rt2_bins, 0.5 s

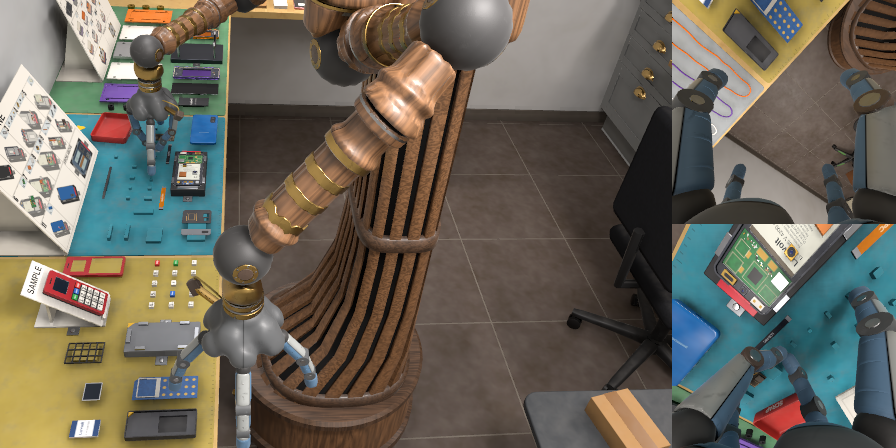R 512 -237 856, 0 0 -100, 100 1 0, 0, tips 0 -7 179, 119 0 175, 0 9 180, -124 0 174. L 262 686 1020, 0 0 -100, 0 -100 0, 195, tips 0 110 179, 110 0 179, 0 -110 179, -110 0 179. Base. Camera 255 1367 1937, -13 -76 -64, -99 9 9

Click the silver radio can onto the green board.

0 95 149 156 131 127 128 255 128 128 128 126 128 129 128 128 128 133 128 130 128 128 128 128 128 128 0 128 128 128 128 128 128 128 128 128 128 128 128 128 128 128
